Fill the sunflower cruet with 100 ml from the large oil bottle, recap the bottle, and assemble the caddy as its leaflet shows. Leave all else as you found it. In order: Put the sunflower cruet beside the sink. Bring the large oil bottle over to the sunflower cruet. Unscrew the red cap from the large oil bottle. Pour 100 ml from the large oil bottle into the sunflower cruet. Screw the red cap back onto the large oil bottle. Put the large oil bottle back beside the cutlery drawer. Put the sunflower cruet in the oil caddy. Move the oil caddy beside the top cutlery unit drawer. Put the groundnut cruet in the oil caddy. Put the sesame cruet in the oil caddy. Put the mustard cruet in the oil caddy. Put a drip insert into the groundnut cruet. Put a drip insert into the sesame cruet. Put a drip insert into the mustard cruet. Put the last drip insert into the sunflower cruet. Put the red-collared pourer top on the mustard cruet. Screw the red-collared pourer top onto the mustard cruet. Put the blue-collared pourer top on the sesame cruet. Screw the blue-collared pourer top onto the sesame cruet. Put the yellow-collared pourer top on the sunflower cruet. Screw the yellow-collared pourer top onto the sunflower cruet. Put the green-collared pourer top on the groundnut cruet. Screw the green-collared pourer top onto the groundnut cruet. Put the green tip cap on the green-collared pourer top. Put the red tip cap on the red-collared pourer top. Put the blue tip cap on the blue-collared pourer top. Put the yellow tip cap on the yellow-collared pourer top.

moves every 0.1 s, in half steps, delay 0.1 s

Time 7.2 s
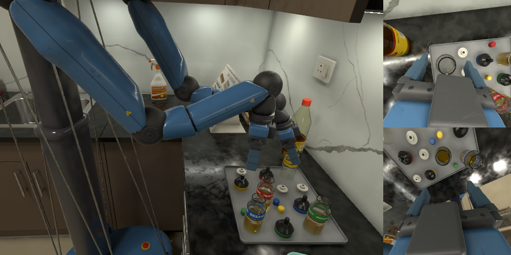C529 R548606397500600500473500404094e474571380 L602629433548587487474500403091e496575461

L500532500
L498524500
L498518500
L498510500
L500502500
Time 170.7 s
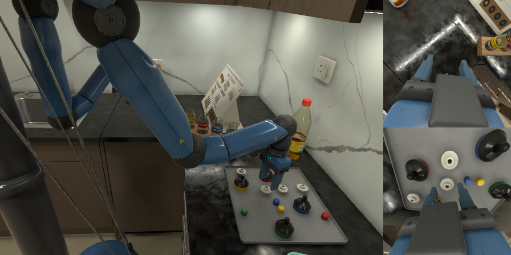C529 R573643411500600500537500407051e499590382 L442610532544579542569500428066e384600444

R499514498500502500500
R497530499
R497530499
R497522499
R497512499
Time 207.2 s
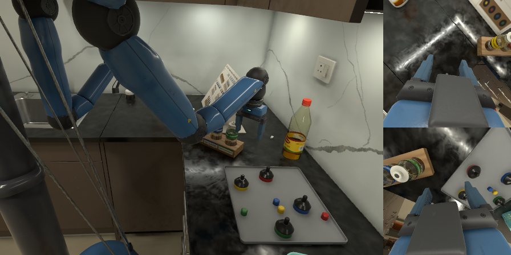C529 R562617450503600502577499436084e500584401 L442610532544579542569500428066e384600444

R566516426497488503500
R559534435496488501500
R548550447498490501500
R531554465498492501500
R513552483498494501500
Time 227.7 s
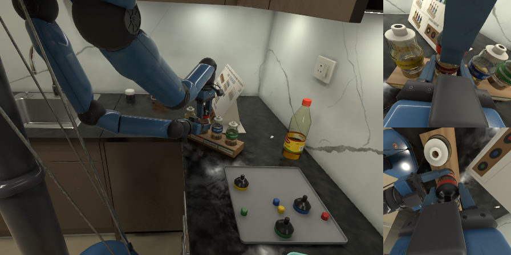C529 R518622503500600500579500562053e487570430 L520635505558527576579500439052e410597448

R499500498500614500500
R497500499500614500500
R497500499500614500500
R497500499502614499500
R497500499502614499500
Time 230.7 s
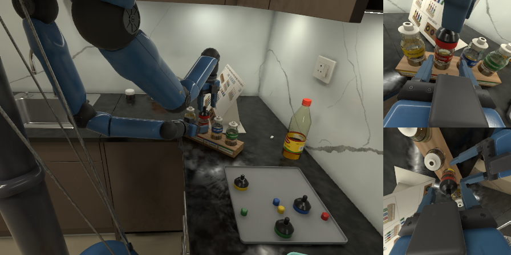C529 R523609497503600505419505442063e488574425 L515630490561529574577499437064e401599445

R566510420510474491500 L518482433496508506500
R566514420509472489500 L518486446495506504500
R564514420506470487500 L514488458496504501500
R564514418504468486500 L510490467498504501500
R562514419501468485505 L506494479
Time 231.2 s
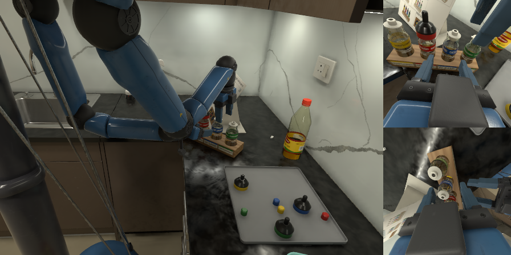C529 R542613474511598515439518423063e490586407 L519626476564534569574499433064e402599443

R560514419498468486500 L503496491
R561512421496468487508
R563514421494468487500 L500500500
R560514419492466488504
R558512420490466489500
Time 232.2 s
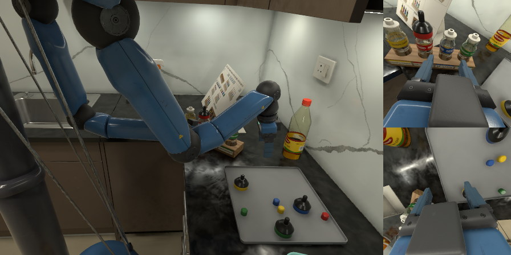C529 R575620429518598510501510401082e498590387 L519626475564534569574499432064e402599443

R559514416485468505500
R559514416487468506500
R559512416490470508500
R557516416490472509503
R552522422490474509500
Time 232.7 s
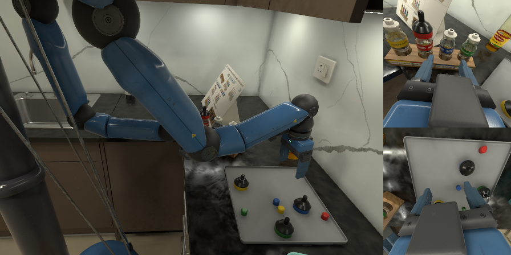C529 R590624407510599504528501404082e508585383 L519626475564534569574499432064e402599443

R542528436492480509500
R529536455496484508500
R517536474498490507500
R507530489499496504500
R501520497498498501500
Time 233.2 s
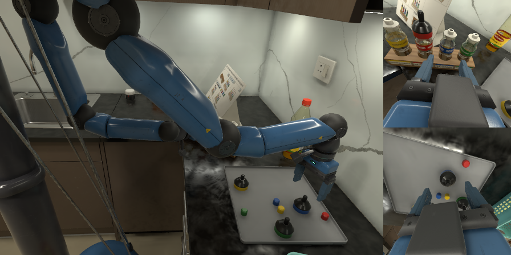C529 R599633394501600501543500410085e519577379 L519626475564534569574499432064e402599443

R500512500
R498508501500500500500
hold
R500502500
hold
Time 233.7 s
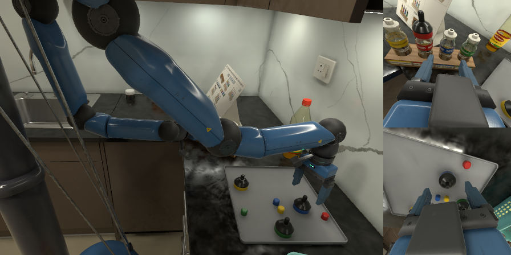C529 R599636394500600500543500410085e520577379 L519626475564534569574499432064e402599443

hold
R500498500
hold
R500510500
R497530499
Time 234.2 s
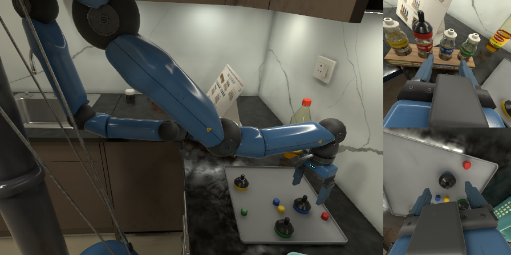C529 R599637394501600500543500410085e520577379 L519626475564534569574499432064e402599443

R497544497
R497546499500498500500
R500540500
R500534500500500500500
R500528500
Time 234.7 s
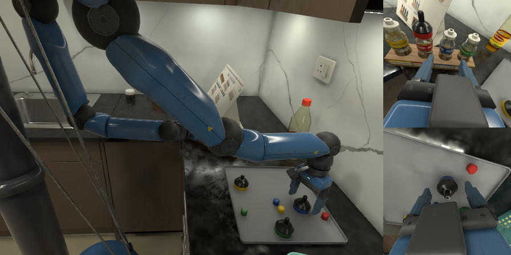C529 R599649394500600500544500410085e521576379 L519626475564534569574499432064e402599443

R499522498
R497514499
hold
R500500500
R500498500500500500464
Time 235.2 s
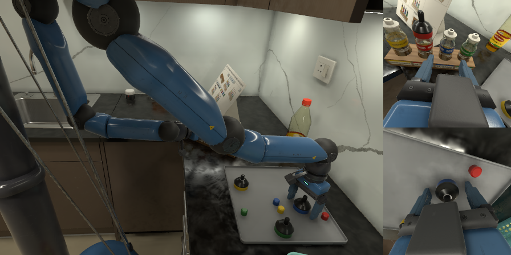C529 R598653393500600500544500410085e522575379 L519626475564534569574499432064e402599443

hold
hold
R500500500
hold
hold
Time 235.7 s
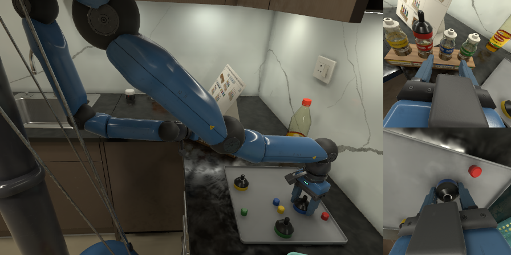C529 R598652393500600500544500410053e522575379 L519626475564534569574499432064e402599443

hold
R500500500500500500494
hold
hold
hold
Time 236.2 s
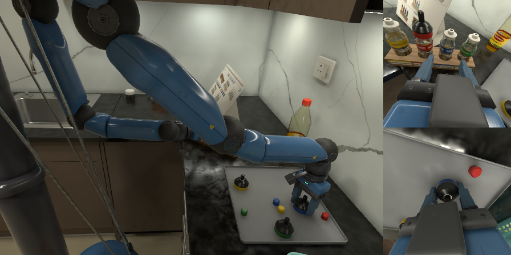C529 R599652393500600500544500410053e522575379 L519626475564534569574499432064e402599443

hold
hold
R497474509501494497500
R488450521502484493500
R472446545501470489500
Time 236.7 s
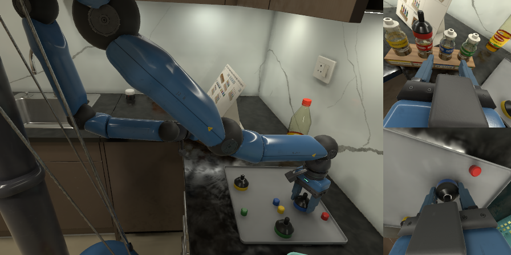C529 R598647396503600501549499413053e518578379 L519626475564534569574499432064e402599443

R457452569500456487500
R450458579501446485500
R448462584501440485500
R448464584499436485500
R448466584498432486500
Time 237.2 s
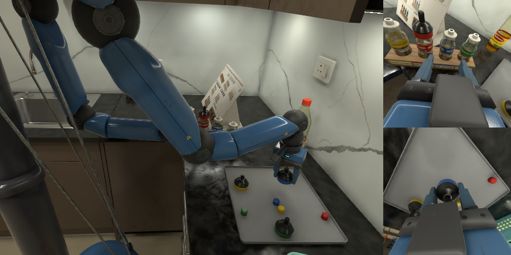C529 R585635417516599506585490448053e502588384 L519626475564534569574499432064e402599443

R448466584496428487500
R448464584494428489500
R446464585494426489500
R445466583492426490500
R445466583491426492500
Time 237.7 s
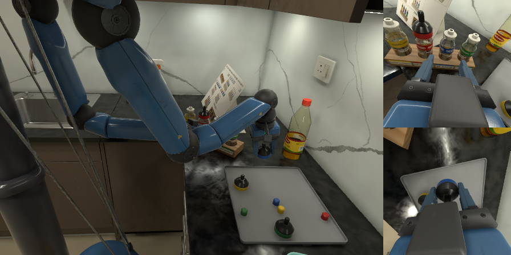C529 R571626438520597513597478510053e495591388 L519626475564534569574499432064e402599443

R445464583490424495500
R444464581488424495500
R444466581487426498500
R444466581485428501500
R444464579486430502500
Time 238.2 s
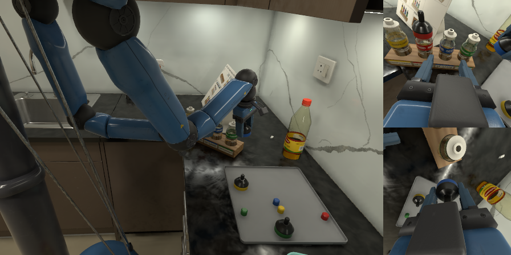C529 R556617461514598514564480574053e494588399 L519626475564534569574499432064e402599443

R442464580486434502500
R442466580487438504500
R444468575487444506500
R449476569487452506500
R458494558489462506500
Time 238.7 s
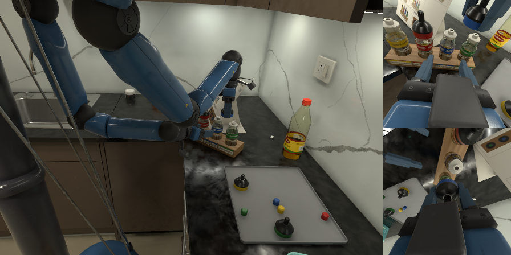C529 R539607485503600505507495600053e495575419 L519626475564534569574499432064e402599443

R469512542493472504500
R484520522497484503500
R494520508499492503500
R498516501
R500510500500498500500
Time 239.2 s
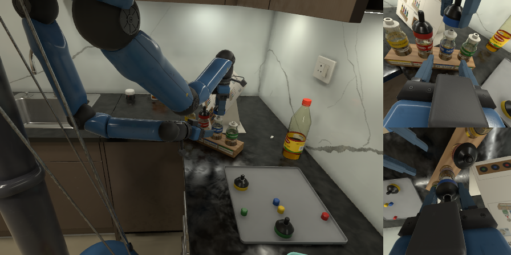C529 R534612491500600501492499600053e494572424 L519626475564534569574499432064e402599443

R500506500
hold
hold
hold
R499508498 L513506508501498502500
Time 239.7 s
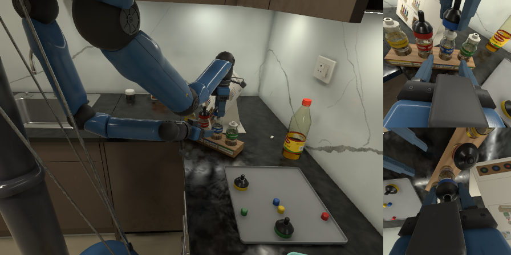C529 R534613491500600501491499600053e494572424 L519626475564534569574499432064e402599443

R497518499498500501500 L527512519501494502500
R500522500 L529512524500490500500
R501522502 L523512524500488500500
R500522500 L518510522501490502500
R499520498 L512506517
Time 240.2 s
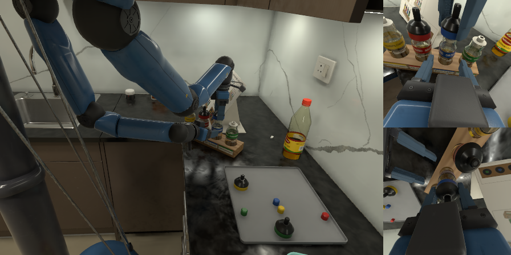C529 R534618491500600499491500600053e494572424 L525629480558534574579500438064e411596442

R499514498 L505504509
R498510501500508500500 L501502502
R498508501499548498500
R500508500499592498500
R502508499500612500500
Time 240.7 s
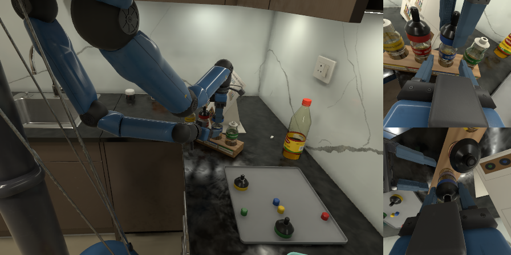C529 R534620491500600500517500599053e493573423 L526630482557534575579501439064e415595443

R502508499500614500500
R502508499500614500500
R502508499500616500500
R499508498498616501500
R499508498500614500500
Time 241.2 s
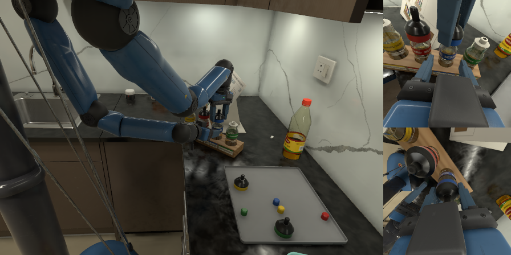C529 R534621491500600500595500530053e494573423 L526630482557534575579501439064e415595443

R499508498500614500500
R499508498498616501500
R497508499498616501500
R497508499500614500500
R499508498500614500500
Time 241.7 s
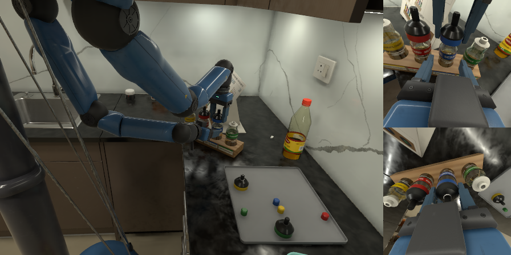C529 R534621491500600500570500429053e493573423 L526630482557534575579501439064e415595443

R499508498500616500500
R500508500500616500500
R498508501498614501500
R498508501500614500500
R499508498500614500500 L501500502
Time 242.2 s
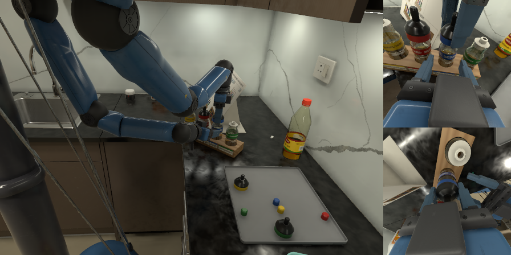C529 R534621491500600500469500405053e494572423 L526630482557534575579501439064e414595443

R502508499500614500500
R500508500500608500500
R500508500500568500500
hold
hold
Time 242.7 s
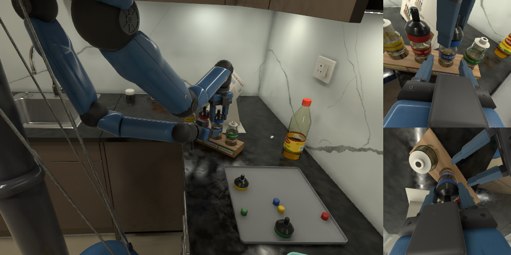C529 R534621491500600500408500460053e493573423 L526630482557534575579501439064e414595443

hold
R502508499498500501510
hold
hold
hold
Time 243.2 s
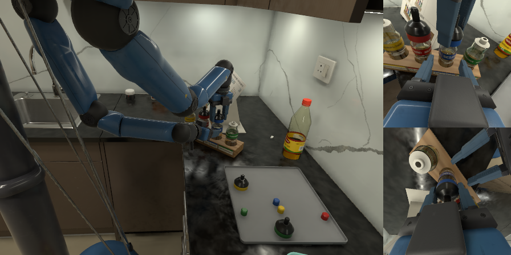C529 R534621491500600500408500460058e494572424 L526630482557534575579501439064e414595443

R500502500
hold
R497496499500474500500 L503500503
R499494498500428500500 L510504511
R500494500502396499500 L517508520
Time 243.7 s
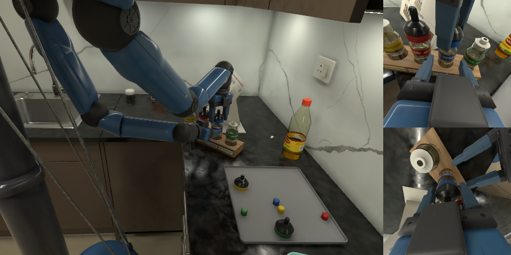C529 R534622491500600499422499438063e493573423 L528630483557534575579501439064e416595443

R501498502500388500500 L520510523499500498500
R500502500500388500500 L518510524
R500500500501386502500 L518510524
R499498498500386500500 L517510520
R499498498500386500500 L515508520
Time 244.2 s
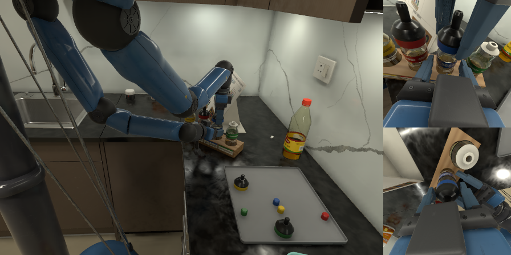C529 R534622491500600500508500400063e493573423 L533633489557534575579500439064e421593445

R500500500498386501500 L513508519
R500500500498388501500 L511506513
R498500501500386500500 L508504510
R500500500501386502500
R500500500501386502500
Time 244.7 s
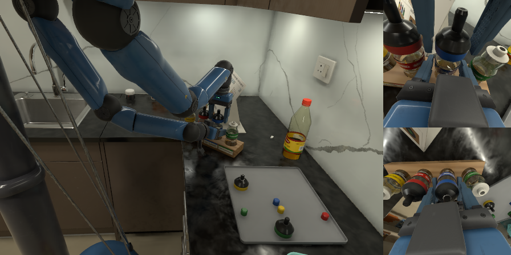C529 R534622491500600500593500462063e493573423 L536635493557534575579500439064e426591446

R500498500500386500500
R499498498500386500500
R500498500500388500500
R500500500500388500500
R498500501500386500500
